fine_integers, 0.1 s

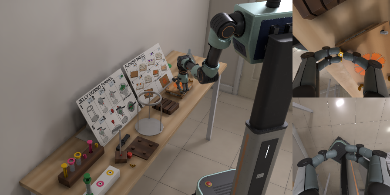R 271 -391 107, 1 2 -100, -76 -64 -2, 19, tips 0 -18 129, 12 17 130, -12 18 131. L 468 233 49, 0 0 -100, 98 18 0, 4, tips 0 12 129, 12 -10 131, -12 -7 130. Base. Camera -1192 1030 1229, 79 -26 -56, -31 -95 1
27147,-39075,10680,-28301,13144,-73,1859,0,-1837,12920,1152,1692,13025,-1152,1771,13058,46781,23285,4931,20085,24147,27,357,0,1206,12898,1152,-1000,13090,-1151,-723,13040,0,0,0

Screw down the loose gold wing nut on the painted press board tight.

27160,-39059,10682,-28314,13150,-72,1858,0,-1828,12923,1152,1683,13021,-1152,1808,13046,46805,23325,4958,20072,24167,31,776,0,1464,12900,1152,-1253,13086,-1151,-1030,13042,-6,-1,0
